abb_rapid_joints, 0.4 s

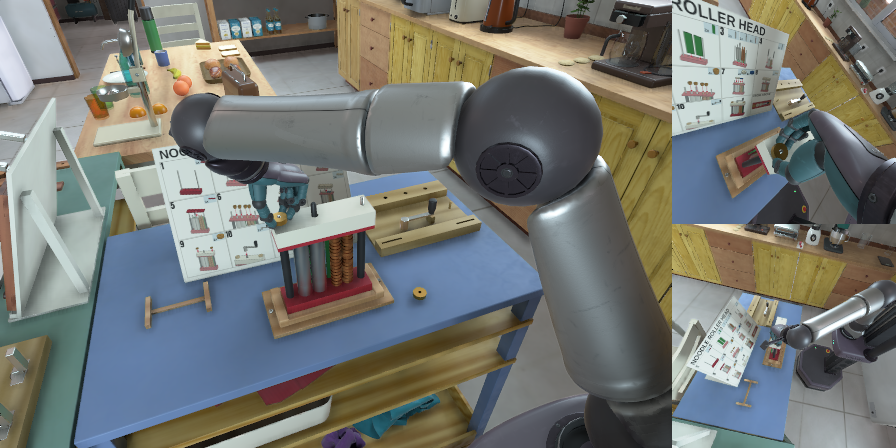R joints -47 34 -8 67 -32 85 100, 534 280 242, -1 1 -100, 56 -83 -1, 20, tips 15 29 124, 24 64 125, 6 63 124, -10 43 56, -22 42 51. Torso joints 605. Base. Camera -16 361 645, 75 -25 -61, -34 -94 -3
MoveAbsJ [-46.7,33.6,-7.6,66.6,-32.0,85.1,100.3], vmax, fine, tool0;
g_MoveTo 19.8;
Set_thumb [14.7,28.9,123.7];
Set_index [23.7,64.2,124.7];
Set_middle [6.2,63.3,123.7];
Set_ring [-9.9,43.2,55.9];
Set_little [-21.8,41.9,51.1];
Set_torso [605.0];
Set_base [0.0,0.0,0.0];

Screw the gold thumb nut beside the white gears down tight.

MoveAbsJ [-46.1,44.9,-11.9,48.7,-23.2,106.8,119.0], vmax, fine, tool0;
g_MoveTo 4.8;
Set_thumb [16.7,47.5,118.2];
Set_index [22.6,54.5,122.2];
Set_middle [6.0,57.3,121.4];
Set_ring [-10.2,42.6,56.0];
Set_little [-21.1,41.1,51.0];
Set_base [0.0,0.1,0.0];
